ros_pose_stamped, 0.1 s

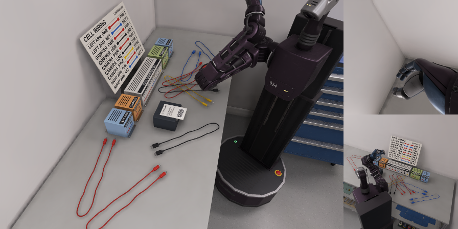R 148 -205 579, -87 1 50, 24 -88 42, 25, tips 12 21 104, 20 58 105, 5 58 106, -8 34 55, -18 33 50. Base. Camera 993 237 831, -45 -51 -73, -74 67 0
pose: {position: {x: 0.1483, y: -0.2047, z: 0.5789}, orientation: {x: 0.485, y: -0.128, z: -0.838, w: 0.215}}
gripper: {position: 0.0248}
thumb: {thumb_x: 0.0122, thumb_y: 0.0206, thumb_z: 0.1045}
index: {index_x: 0.0197, index_y: 0.0579, index_z: 0.1051}
middle: {middle_x: 0.0052, middle_y: 0.0581, middle_z: 0.1055}
ring: {ring_x: -0.0083, ring_y: 0.0337, ring_z: 0.0555}
little: {little_x: -0.0179, little_y: 0.0328, little_z: 0.0502}
base: {forward: 0.0000, left: 0.0000, turn_left: 0.000}

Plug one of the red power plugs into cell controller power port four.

pose: {position: {x: 0.1040, y: -0.2489, z: 0.5473}, orientation: {x: 0.571, y: 0.000, z: -0.816, w: 0.087}}
gripper: {position: 0.0254}
thumb: {thumb_x: 0.0122, thumb_y: 0.0204, thumb_z: 0.1045}
index: {index_x: 0.0203, index_y: 0.0585, index_z: 0.1058}
middle: {middle_x: 0.0052, middle_y: 0.0586, middle_z: 0.1057}
ring: {ring_x: -0.0084, ring_y: 0.0337, ring_z: 0.0547}
little: {little_x: -0.0177, little_y: 0.0328, little_z: 0.0503}
base: {forward: -0.0001, left: -0.0001, turn_left: 0.001}
